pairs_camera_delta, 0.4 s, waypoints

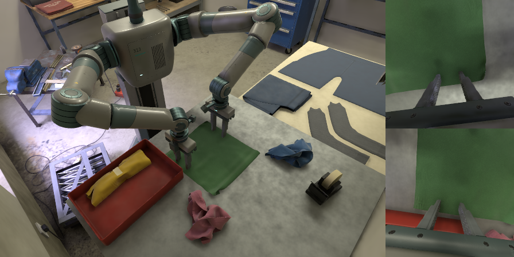R -40 143 1054, 5 67 74, 72 48 -49, 51. L 124 12 1163, 5 68 73, -72 -48 50, 50. Base. Camera 887, -5 -68 -73

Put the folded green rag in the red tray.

R: position x=+1 y=+5 z=+5 rotation rx=-0.1 ry=+0.0 rz=+0.0 | L: position x=+0 y=+4 z=+4 rotation rx=+0.0 ry=+0.0 rz=+0.0 | base forward=+0 left=+0 turn_left=+0.0
